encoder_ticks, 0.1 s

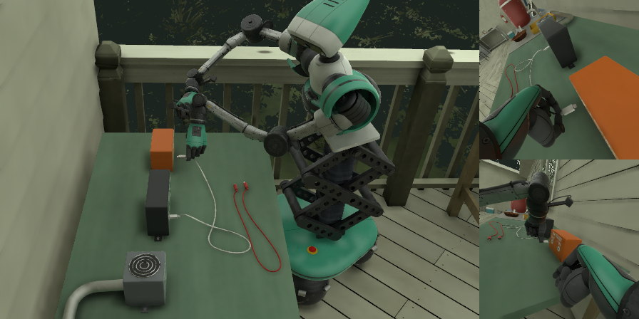R joints 108 60 -125 86 7 40 97, 563 -184 775, -8 62 -78, 69 60 41, 0, tips 21 44 80, 17 46 124, 6 44 75, -10 40 66, -22 38 60. L joints 58 -16 -32 65 -26 -115 108, 610 28 760, 16 -6 -99, -14 -99 4, 0, tips 16 -40 106, 19 -55 109, 7 -45 63, -10 -43 56, -22 -42 51. Torso joints 149. Base. Camera 812 1542 1933, -20 -77 -61, -97 22 5
3277,2731,626,3025,2130,2501,3154,0,21,44,80,17,46,124,6,44,75,-10,40,66,-22,38,60,2712,1869,1688,2785,1748,742,3273,0,16,-40,106,19,-55,109,7,-45,63,-10,-43,56,-22,-42,51,149,0,0,2048

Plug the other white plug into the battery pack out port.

3279,2731,625,3027,2129,2500,3155,0,21,44,80,17,47,125,6,44,75,-10,40,66,-22,38,60,2730,1850,1716,2750,1738,741,3260,0,19,-47,102,20,-47,104,7,-45,62,-11,-43,56,-21,-41,51,149,0,0,2048
